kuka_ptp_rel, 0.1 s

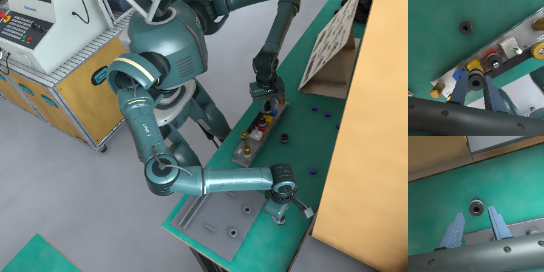R joints 77 43 -91 76 -97 78 -140, 538 -280 59, 0 0 -100, -11 -99 0, 43. L joints 103 24 -115 117 -88 68 -141, 357 59 122, 0 0 -100, -78 -62 0, 27. Torso joints 391. Base. Camera 670 -676 961, -43 48 -76, 86 49 -17

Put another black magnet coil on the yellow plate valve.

L: PTP_REL {A1 -0.64, A2 -0.15, A3 -0.47, A4 -0.19, A5 -0.83, A6 -0.45, A7 0.22}
L: GRIP(16.7)
